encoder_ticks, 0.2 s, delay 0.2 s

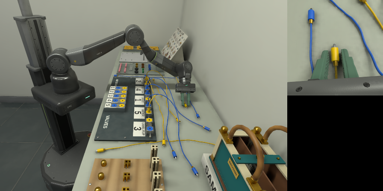R joints -43 78 43 -46 75 -62, 703 334 12, 40 -58 -71, -82 -57 0, 21. Torso joints 490. Camera 946 -493 570, -46 71 -53, 82 57 4
1553,2933,2532,1522,2898,1341,21,490

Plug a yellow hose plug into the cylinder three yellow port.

1553,2923,2539,1523,2900,1338,0,490
